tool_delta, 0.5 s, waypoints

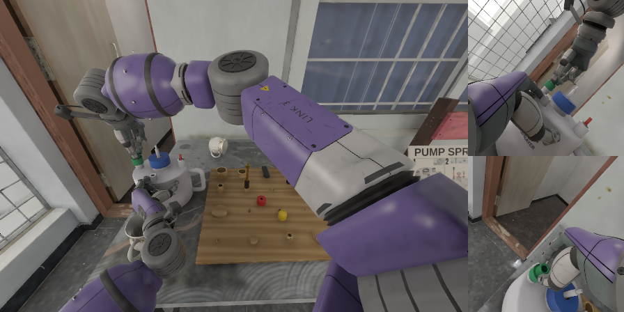R -315 251 445, 0 100 -1, -26 1 97, 14, tips 13 31 124, 24 60 124, 7 59 124, -10 41 58. L -217 310 376, 7 13 99, 97 20 -10, 42, tips 15 -8 125, 15 -86 126, 6 -44 74, -10 -40 66. Base. Head -48 31. Camera 442, 0 51 86, 100 0 0

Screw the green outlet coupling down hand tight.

R501500500499500570486t505516495i499494497m500494497r500501498 L497501501500499499498t500500500i498504500m500500500r500500500 B500500500 E500500
